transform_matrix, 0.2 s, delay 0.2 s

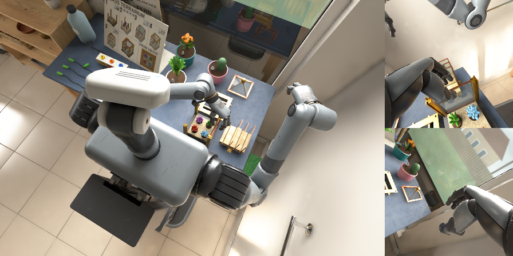R 543 -341 1174, 33 -8 -94, 80 54 24, 51, tips 17 13 123, 27 80 124, 6 80 124, -13 40 66. L 359 -110 1011, -31 -12 -94, -4 99 -11, 25, tips 17 -25 124, 25 -67 125, 6 -67 125, -13 -41 65. Base. Camera -15 -147 1924, 31 14 -94, 47 -88 3
right matrix: -0.493 0.804 0.332 0.543 0.836 0.544 -0.075 -0.341 -0.241 0.241 -0.940 1.174; gripper: 0.051; thumb: 0.017 0.013 0.123; index: 0.027 0.080 0.124; middle: 0.006 0.080 0.124; ring: -0.013 0.040 0.066
left matrix: -0.949 -0.037 -0.314 0.359 0.000 0.993 -0.117 -0.110 0.317 -0.111 -0.942 1.011; gripper: 0.025; thumb: 0.017 -0.025 0.124; index: 0.025 -0.067 0.125; middle: 0.006 -0.067 0.125; ring: -0.013 -0.041 0.065
base: 0.000 0.000 0.000

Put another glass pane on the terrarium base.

right matrix: -0.494 0.803 0.334 0.543 0.835 0.545 -0.076 -0.341 -0.243 0.241 -0.940 1.174; index: 0.026 0.080 0.124
left matrix: -1.000 0.006 -0.014 0.373 0.008 0.993 -0.117 -0.154 0.013 -0.117 -0.993 1.045; gripper: 0.032; thumb: 0.017 -0.022 0.124; index: 0.026 -0.071 0.125; middle: 0.006 -0.070 0.125; ring: -0.013 -0.040 0.067
